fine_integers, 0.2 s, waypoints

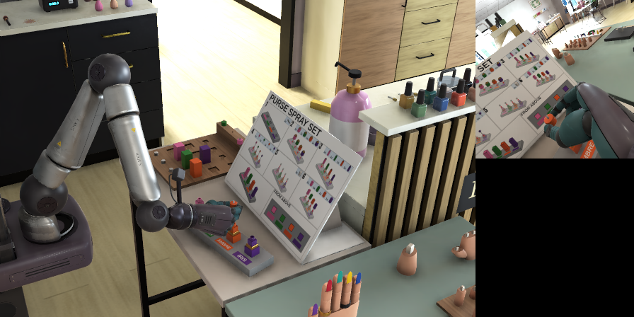R 483 -213 135, 72 58 -38, 62 -78 -3, 5, tips 16 33 124, 17 60 126, 7 45 63, -10 42 56, -22 41 51. Base. Camera -84 -1344 1033, 39 76 -51, 89 -45 1
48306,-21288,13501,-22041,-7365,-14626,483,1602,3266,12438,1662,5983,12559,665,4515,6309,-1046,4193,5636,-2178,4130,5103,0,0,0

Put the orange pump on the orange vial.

48314,-21217,12396,-22086,-7422,-14623,0,1709,4981,11831,1865,4394,12000,664,4519,6305,-1068,4217,5610,-2116,4085,5151,-6,7,0
